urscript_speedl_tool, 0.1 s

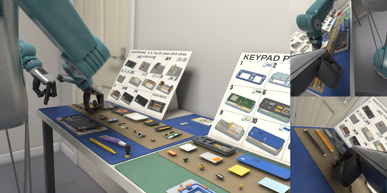R -202 254 927, 1 100 1, 57 -1 82, 0, tips 18 36 106, 19 54 108, 6 43 71. L -390 208 899, 0 100 0, -96 0 27, 0, tips 21 -44 80, 17 -48 124, 6 -44 75. Base. Camera 252, 1 19 98, 100 -4 0

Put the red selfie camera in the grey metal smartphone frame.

speedl(in_tool([0.000, 0.000, 0.000, 0.00, 0.00, 0.00]), a=5) # right
rq_move(255) # right
set_thumb([0.000, 0.000, 0.000]) # right
set_index([0.000, 0.000, 0.000]) # right
set_middle([0.000, 0.000, 0.000]) # right
speedl(in_tool([0.000, 0.000, 0.000, 0.00, 0.00, 0.00]), a=5) # left
rq_move(255) # left
set_thumb([0.000, 0.000, 0.000]) # left
set_index([0.000, 0.000, 0.000]) # left
set_middle([0.000, 0.000, 0.000]) # left
set_base([0.000, 0.000, 0.00])
